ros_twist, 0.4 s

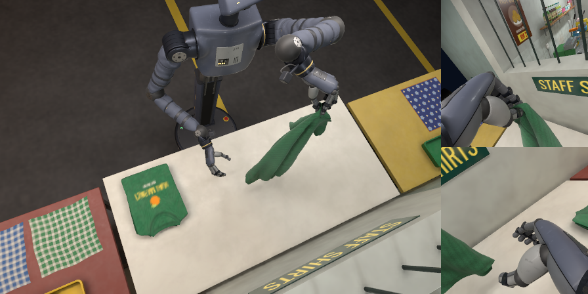R 521 -83 222, 52 75 -41, 82 -57 0, 74, tips 15 2 124, 21 91 125, 4 91 125, -13 91 121, -28 93 108. L 579 129 862, 45 18 -88, -52 -74 -42, 0, tips 14 -35 125, 22 -50 126, 2 -49 126, -13 -47 122, -27 -49 109. Base. Camera 865 -364 1584, -31 19 -93, 27 96 11

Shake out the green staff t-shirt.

right_twist: {linear: {x: 0.009, y: 0.014, z: -0.007}, angular: {x: 0.00, y: 0.01, z: 0.00}}
right_gripper: {position: 0.073}
right_thumb: {thumb_x: 0.000, thumb_y: 0.000, thumb_z: 0.000}
right_index: {index_x: 0.000, index_y: 0.000, index_z: 0.000}
right_middle: {middle_x: 0.000, middle_y: 0.000, middle_z: 0.000}
right_ring: {ring_x: 0.000, ring_y: 0.000, ring_z: 0.000}
right_little: {little_x: 0.000, little_y: 0.000, little_z: 0.000}
left_twist: {linear: {x: 0.000, y: 0.000, z: 0.000}, angular: {x: 0.00, y: 0.00, z: 0.00}}
left_gripper: {position: 0.000}
left_thumb: {thumb_x: 0.000, thumb_y: 0.000, thumb_z: 0.000}
left_index: {index_x: 0.000, index_y: 0.000, index_z: 0.000}
left_middle: {middle_x: 0.000, middle_y: 0.000, middle_z: 0.000}
left_ring: {ring_x: 0.000, ring_y: 0.000, ring_z: 0.000}
left_little: {little_x: 0.000, little_y: 0.000, little_z: 0.000}
cmd_vel: {linear: {x: 0.000, y: 0.000}, angular: {z: 0.000}}
